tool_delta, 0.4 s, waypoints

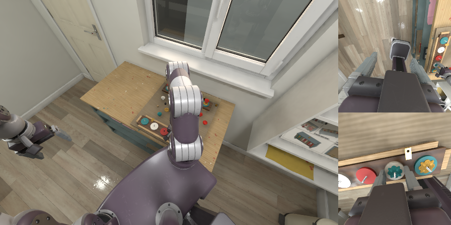R 40 829 336, 0 100 0, 87 0 -50, 52. L -451 493 158, 0 100 0, 73 0 68, 94. Base. Head -43 57. Camera 888, 0 84 54, 100 0 0

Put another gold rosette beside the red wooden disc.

R503498483500500499500 L501500500 B500500500
